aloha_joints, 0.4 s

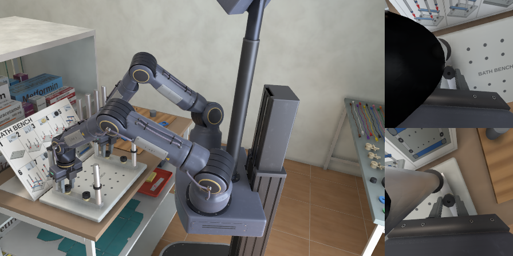R joints -27 60 -50 98 36 30 7, 509 -262 789, 11 -8 -99, -64 -77 0, 30. L joints -17 70 0 64 -22 46 -9, 606 1 788, 10 -9 -99, -64 -77 0, 30. Torso joints 503. Base. Camera 188 979 1618, -5 -88 -47, -100 1 8
[-0.293, 1.226, -0.008, 1.113, -0.383, 0.811, -0.151, 0.27, -0.465, 1.051, -0.874, 1.711, 0.620, 0.528, 0.120, 0.28, 0.503, 0.000, 0.000, 0.000]

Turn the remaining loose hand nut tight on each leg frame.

[-0.194, 1.248, 0.151, 1.055, -0.473, 0.908, -0.698, 0.23, -0.566, 1.194, -1.052, 1.657, 0.774, 0.683, 0.619, 0.22, 0.502, 0.000, 0.000, 0.000]
